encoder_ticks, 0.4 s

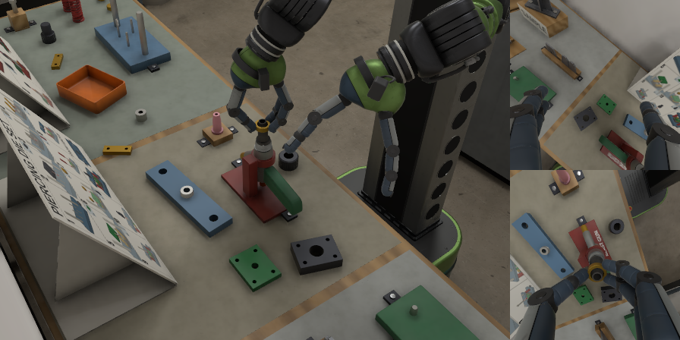R joints -43 38 58 -34 -80 -114, 586 166 169, -4 2 -100, -93 38 4, 18, tips 0 -17 145, 12 18 146, -12 18 147. L joints 27 6 109 48 -73 87, 612 391 252, 61 20 -77, 51 -84 19, 126, tips 0 75 145, 12 -74 147, -12 -74 147. Torso joints 830. Base. Camera 1070 819 823, -43 -59 -69, -81 59 0
1564,2479,2708,1659,1143,753,18,0,-17,145,12,18,146,-12,18,147,2359,2111,3290,2594,1216,3034,126,0,75,145,12,-74,147,-12,-74,147,830,0,0,2048

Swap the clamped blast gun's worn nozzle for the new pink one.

1581,2396,2897,1672,1063,680,3,0,-7,141,12,10,144,-12,9,144,2358,2111,3291,2593,1216,3035,126,0,75,145,12,-74,147,-12,-74,147,830,0,0,2048
